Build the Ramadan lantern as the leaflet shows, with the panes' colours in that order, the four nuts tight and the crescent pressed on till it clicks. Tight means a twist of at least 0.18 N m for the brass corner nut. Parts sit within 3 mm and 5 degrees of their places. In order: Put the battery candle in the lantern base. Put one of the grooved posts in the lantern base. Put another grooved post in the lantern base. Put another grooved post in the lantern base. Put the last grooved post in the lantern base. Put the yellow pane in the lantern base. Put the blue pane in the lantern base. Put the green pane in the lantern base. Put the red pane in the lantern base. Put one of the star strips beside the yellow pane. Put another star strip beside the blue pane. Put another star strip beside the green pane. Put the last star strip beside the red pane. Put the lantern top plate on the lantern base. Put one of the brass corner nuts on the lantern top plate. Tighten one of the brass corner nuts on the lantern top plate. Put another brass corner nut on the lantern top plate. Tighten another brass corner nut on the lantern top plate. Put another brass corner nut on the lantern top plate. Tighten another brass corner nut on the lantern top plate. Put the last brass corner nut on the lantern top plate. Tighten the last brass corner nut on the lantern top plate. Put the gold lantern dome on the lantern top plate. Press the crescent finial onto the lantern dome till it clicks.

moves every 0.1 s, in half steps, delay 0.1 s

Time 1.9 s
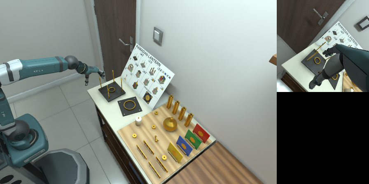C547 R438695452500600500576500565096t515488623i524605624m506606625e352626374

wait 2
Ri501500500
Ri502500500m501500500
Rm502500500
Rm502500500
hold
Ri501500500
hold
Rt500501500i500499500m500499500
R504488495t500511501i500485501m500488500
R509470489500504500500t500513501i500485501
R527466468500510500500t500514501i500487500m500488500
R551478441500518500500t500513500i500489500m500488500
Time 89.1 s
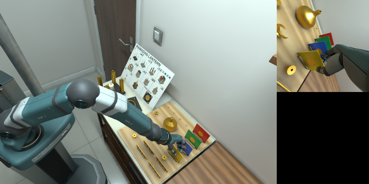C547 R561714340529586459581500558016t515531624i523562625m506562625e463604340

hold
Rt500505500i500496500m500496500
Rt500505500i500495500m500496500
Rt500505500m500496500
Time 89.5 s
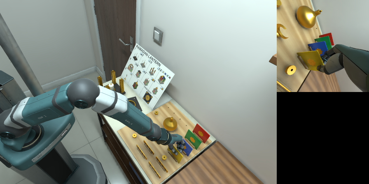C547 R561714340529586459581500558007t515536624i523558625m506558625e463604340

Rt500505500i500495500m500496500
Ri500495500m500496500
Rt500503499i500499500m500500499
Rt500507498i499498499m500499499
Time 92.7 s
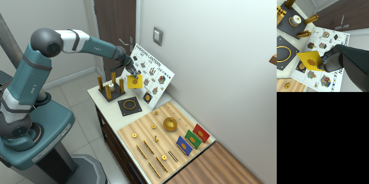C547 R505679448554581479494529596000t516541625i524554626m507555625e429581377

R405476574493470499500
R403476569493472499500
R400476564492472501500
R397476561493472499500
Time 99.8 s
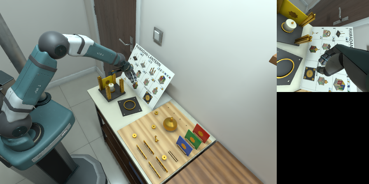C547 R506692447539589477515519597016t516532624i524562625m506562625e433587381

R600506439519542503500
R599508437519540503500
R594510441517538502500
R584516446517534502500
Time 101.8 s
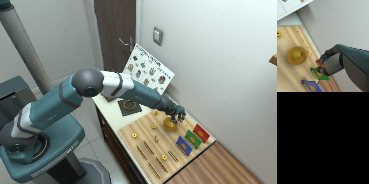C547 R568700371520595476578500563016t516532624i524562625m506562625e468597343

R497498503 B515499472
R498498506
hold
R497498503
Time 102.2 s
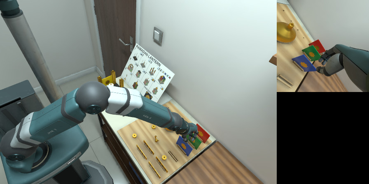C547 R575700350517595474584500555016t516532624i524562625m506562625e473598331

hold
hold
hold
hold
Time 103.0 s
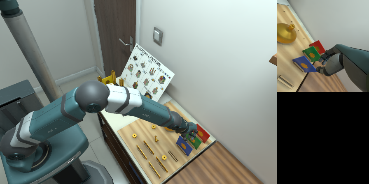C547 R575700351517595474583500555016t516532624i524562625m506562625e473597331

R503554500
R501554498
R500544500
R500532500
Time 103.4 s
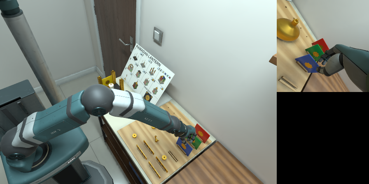C547 R575709351517595474583500555016t516532624i524562625m506562625e477603332

R500518500
hold
hold
hold
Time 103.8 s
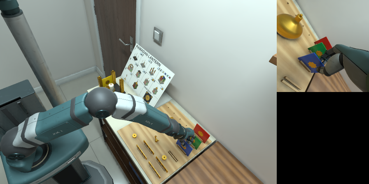C547 R575714351517595474583500555016t516532624i524562625m506562625e478606332

hold
hold
R499498502
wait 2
R500500500
hold
Rt500504500i500495500m500496500
hold
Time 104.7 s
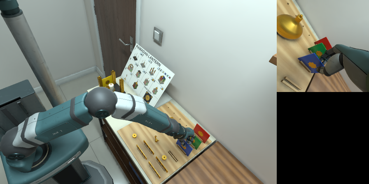C547 R575714351517595474583500555015t516532624i524562625m506562625e478606332

Ri500495500m500495500
Rt499504500i500495500m500495500
Ri500495500m500495500
Rt500504500i500495500m500495500
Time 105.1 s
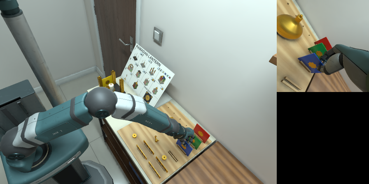C547 R575714351517595474583500555004t515537624i524556626m506556625e478606332

Rt500504500i500496500m500496500
Rt500502499i499499499m500499499
Rt501506497i499498498m500498498
Rt501509497i499497498m500497498
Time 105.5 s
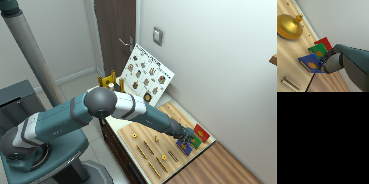C547 R575714351517595474583500555000t515537624i524553626m506553625e478606332

R500498500m500497498
R500484500i499496499
R500466500m499496498
R497448500
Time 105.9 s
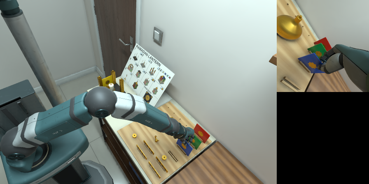C547 R575712351517595474583500555000t515539624i524553625m507553625e478605332

R496436502
R489418506499498502500
R483404514497496503500
R477394517497494503500
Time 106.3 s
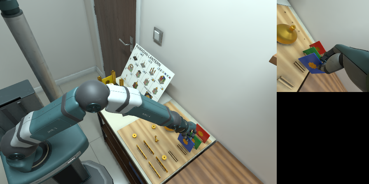C547 R574698352517595474583500556000t515539624i524553625m506553625e473598332

R477392517
R478396516499496504500
R480408514499496504500
R484446513497496503500
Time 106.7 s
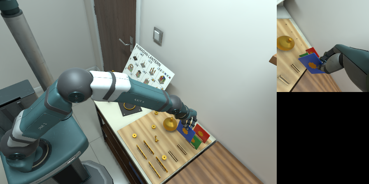C547 R569676355516595474581502559000t515539624i524553625m506553625e464586331

R489484509
hold
hold
R500500500500500500500
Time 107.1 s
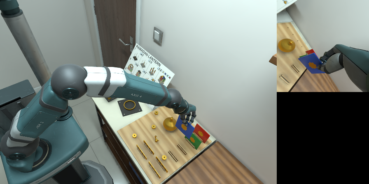C547 R568672357516595473580503560000t515539624i524553625m506553625e460583331

hold
hold
B496500500
B490500500
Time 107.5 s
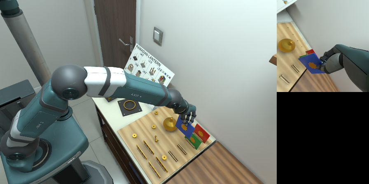C547 R568672357516595473580503560000t515539624i524553625m506553625e460583331

B481500498
B473500496
B466501493
B459501491
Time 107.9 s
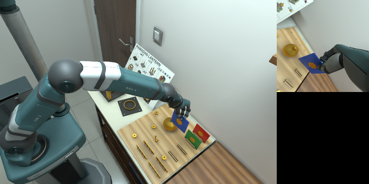C547 R562672366516595474579504562000t515539624i524553625m506553625e456583338

B452501492
B446501494
B441502494
B435502495
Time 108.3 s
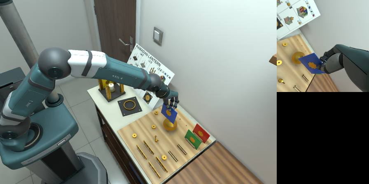C547 R549672381516595473579503561000t515539624i524553625m506553625e444583352

B431502497
B428502499
B426502499
B424501501
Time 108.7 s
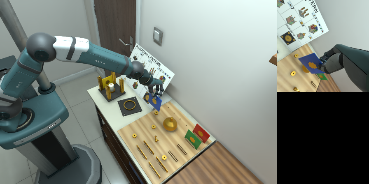C547 R531672401516595473580503560000t515539624i524553625m506553625e427583372

B424501502
Rt500507497m500497499 B423501502
B424501502
B426501503
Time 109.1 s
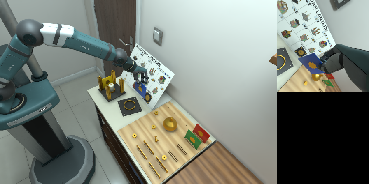C547 R512672425516595473580503560000t515539624i524553625m506553625e407583396

B429501503
B433501502
B437501502
B442500502
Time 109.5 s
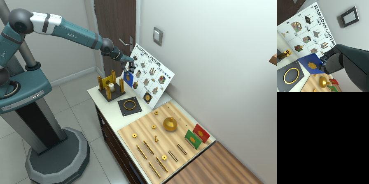C547 R494672447516595473580503560000t515539623i524553625m506553625e389583419

B447500503
B454500502
R500500497 B460500500
B468500500
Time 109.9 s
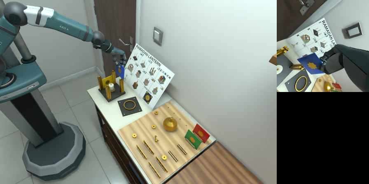C547 R481672464516595473580503561000t515539623i524553625m506553625e375583437

B475500500
B483500500
B491500500
hold
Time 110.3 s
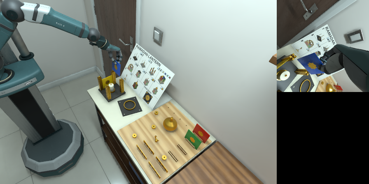C547 R474672472516595473579503561000t515539623i524553625m506553625e368583445

hold
hold
hold
R500502503 B500500500
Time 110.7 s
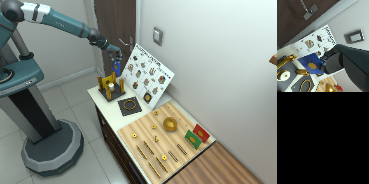C547 R475672472516595473579503561000t515539623i524553625m506553625e367583446

R508512507499500504500
R516524512496498510500
R516534512498498509500
R509536508499500504500
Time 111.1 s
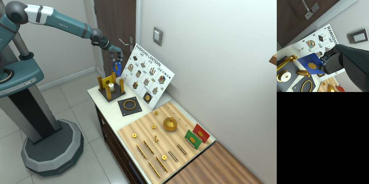C547 R476676473512595472579508561000t515539623i524553625m506553625e370586447

R502528504
R499518502500500500500
R500516500
R501512498
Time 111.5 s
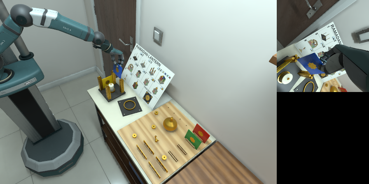C547 R477681474511595472578509561000t515539623i524553625m506553625e373589448

R498506499
R498502499
hold
R500500500
R498500499
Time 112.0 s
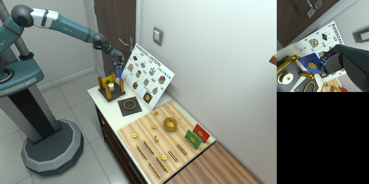C547 R477683474511595472579509561000t515539623i524553625m506553625e374590448

R488504492499500502500
R481510486
R484532488499500502500
R494554495
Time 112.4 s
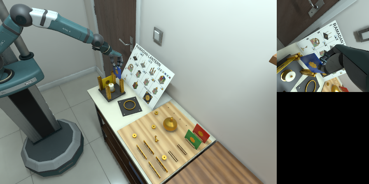C547 R475684472511595472579509561000t515539624i524553625m506553625e373589447

R500568500
R500568500
R498568499
R498568499
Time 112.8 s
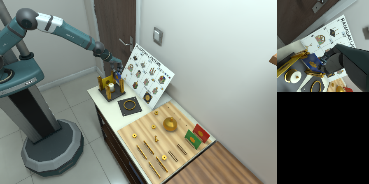C547 R474698472510595471578510561000t515539624i524553625m506553625e377594448

R500560500
R500548500500500500500
R499534502
R500522500
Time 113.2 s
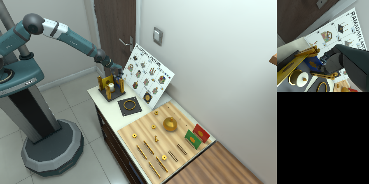C547 R474709472510595471578510561000t515539624i524553625m506553625e381600449

R500510500
hold
hold
Rt500504499i500498499m500499499
R500500500t501500500i500499500m500499500
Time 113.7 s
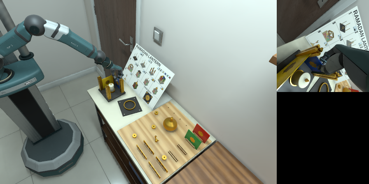C547 R475711472510595471578510561000t515538624i524553625m506553625e382602450

R498498499t500498500i500502500m500502500
R498494499t500496500i500504500m500505500
R500480500t500494500i500511500m500509500
R500462500i500509500
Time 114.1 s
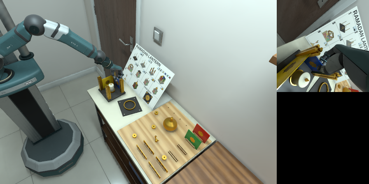C547 R474710472510595471578510561006t515535624i524556625m506556625e382601450

R500448500t500497500i500505500
R504444498
R527448497501502498500
R555458492502506494500
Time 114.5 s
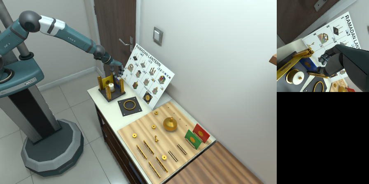C547 R475700472510595471579510561016t515531624i524563625m506562625e379597449

R581476486504508493500
R592490482504508490500
R591502483504508490500
R581508486504506490500
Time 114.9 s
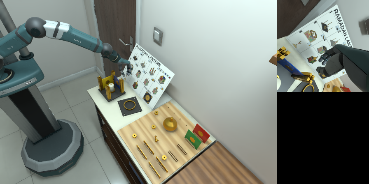C547 R492696469514595473582504557016t515531624i524563625m506562625e384604447

R556520490502504491500
R528528495502502494500
R508522497
R501508498
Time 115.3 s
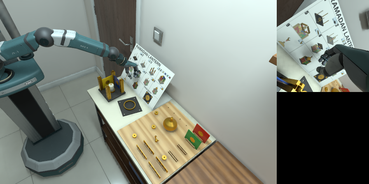C547 R502700468517595474584500555016t515531624i524563625m506562625e390616447

hold
hold
hold
B504500500
B511500500
